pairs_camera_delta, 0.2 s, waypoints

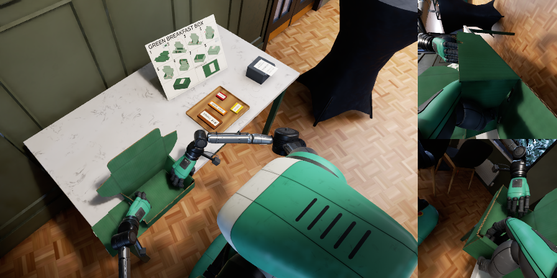R -98 177 1124, -3 54 84, -68 61 -41, 35, tips 15 25 124, 21 75 126, 4 75 125, -13 73 121, -27 73 109. L -297 268 1071, -52 -9 85, -73 57 -38, 0, tips 20 -39 124, 24 -52 123, 8 -50 122, -13 -70 122, -27 -71 109. Base. Camera 1864, 3 -53 -85

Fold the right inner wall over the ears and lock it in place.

R: position x=+2 y=-2 z=+2 rotation rx=+0.1 ry=-0.6 rz=-0.9 grip=-9 thumb thumb_x=+0 thumb_y=+4 thumb_z=-1 index index_x=+0 index_y=-7 index_z=-1 middle middle_x=+0 middle_y=-5 middle_z=-1 ring ring_x=+0 ring_y=+0 ring_z=+0 little little_x=+0 little_y=-1 little_z=+0 | L: position x=+2 y=+8 z=+10 rotation rx=-1.0 ry=+0.5 rz=+0.0 thumb thumb_x=+7 thumb_y=-30 thumb_z=-15 index index_x=-5 index_y=+16 index_z=-8 middle middle_x=-2 middle_y=+7 middle_z=-5 ring ring_x=+0 ring_y=+0 ring_z=+0 little little_x=+0 little_y=+1 little_z=+0 | base forward=+0 left=+0 turn_left=+0.0
